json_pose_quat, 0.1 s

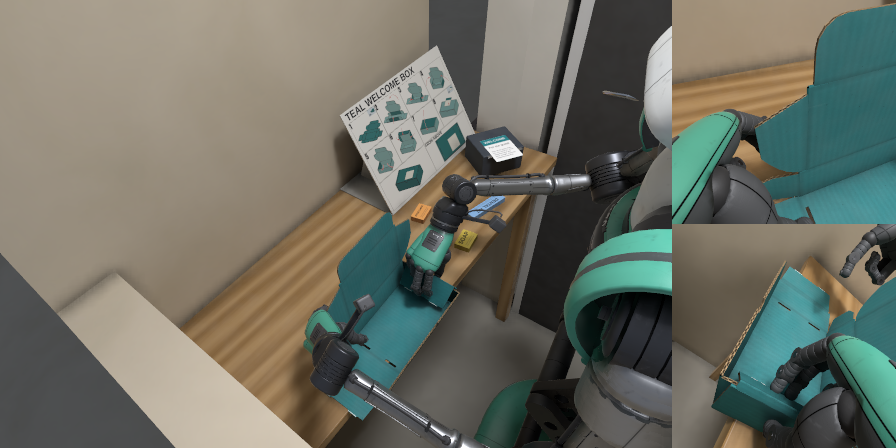R 387 -10 49, 3 3 -100, 14 99 4, 25, tips 15 28 123, 24 66 125, 6 69 125, -10 41 61, -22 40 55. L 462 202 108, -8 -57 -82, -99 15 0, 60, tips 15 -10 125, 24 -84 125, 6 -84 125, -10 -40 66, -21 -39 60. Base. Camera 108 590 910, 47 -54 -70, -82 -55 -13
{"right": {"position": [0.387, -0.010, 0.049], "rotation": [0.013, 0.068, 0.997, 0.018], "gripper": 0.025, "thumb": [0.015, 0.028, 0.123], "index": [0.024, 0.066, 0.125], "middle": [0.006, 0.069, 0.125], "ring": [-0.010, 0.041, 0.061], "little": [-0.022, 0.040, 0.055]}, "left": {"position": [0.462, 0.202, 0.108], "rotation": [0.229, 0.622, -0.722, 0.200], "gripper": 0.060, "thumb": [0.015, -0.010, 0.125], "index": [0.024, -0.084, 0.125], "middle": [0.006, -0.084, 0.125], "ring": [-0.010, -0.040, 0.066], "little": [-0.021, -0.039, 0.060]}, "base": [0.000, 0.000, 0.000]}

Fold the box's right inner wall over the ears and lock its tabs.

{"right": {"gripper": 0.010, "thumb": [0.016, 0.035, 0.122], "index": [0.023, 0.061, 0.123], "middle": [0.006, 0.068, 0.125], "little": [-0.021, 0.040, 0.055]}, "left": {"position": [0.457, 0.203, 0.108], "rotation": [0.229, 0.621, -0.723, 0.199], "middle": [0.007, -0.085, 0.125]}}
